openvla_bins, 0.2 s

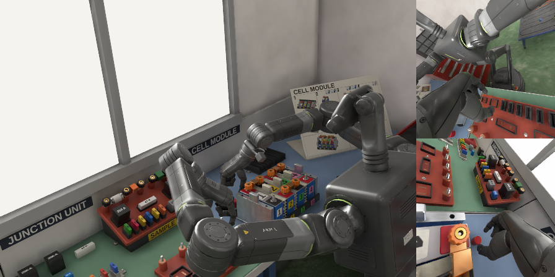R 88 187 1542, 9 91 42, -99 12 -5, 19, tips 14 23 125, 15 70 125, 6 43 74, -10 40 66, -21 39 59. L 35 236 1217, 8 90 42, -99 4 12, 20, tips 15 -22 124, 15 -71 126, 7 -43 74, -10 -40 66, -22 -39 59. Base. Camera 1724, -8 -91 -41

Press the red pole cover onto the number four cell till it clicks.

128 128 128 128 128 128 50 128 128 128 128 128 128 128 128 128 128 128 128 128 128 128 128 128 128 128 128 128 54 128 128 128 128 128 128 128 128 128 128 128 128 128 128 128 128 128 128
